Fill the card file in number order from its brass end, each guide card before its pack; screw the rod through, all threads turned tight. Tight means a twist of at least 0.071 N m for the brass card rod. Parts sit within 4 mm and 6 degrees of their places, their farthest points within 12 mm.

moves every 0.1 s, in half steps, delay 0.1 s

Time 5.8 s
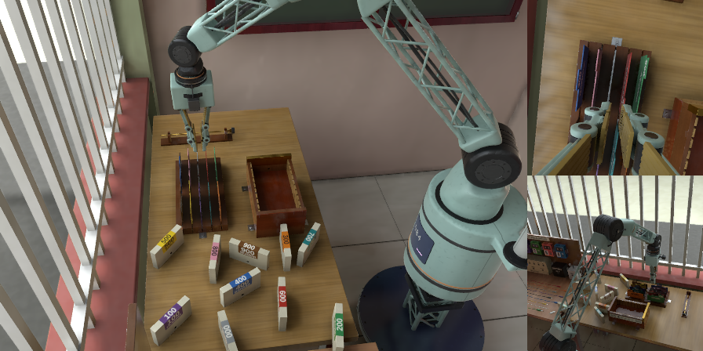C543 R452738541502600501599498515014e547589520

R499522501
hold
hold
hold
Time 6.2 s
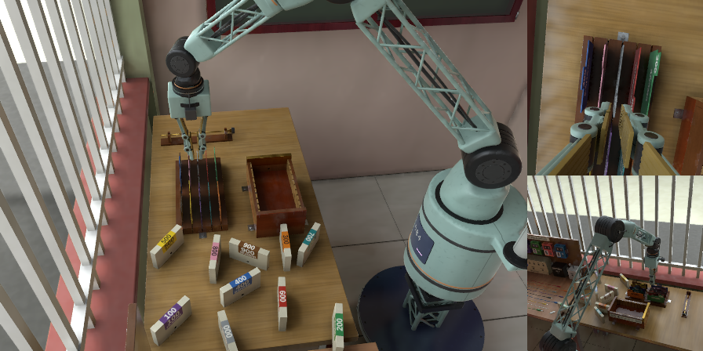C543 R450743540501600500599499514014e545592520

R500520500499498501500
R500540500
R499554501
R500554500
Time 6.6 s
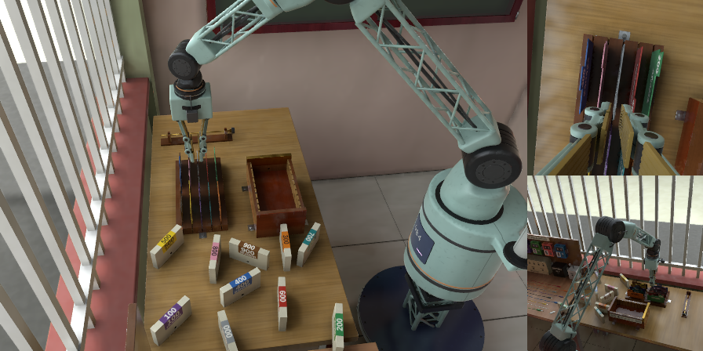C543 R450749540500600500599500515014e542594521

R500546500
R501534499
R500518500
R500506500
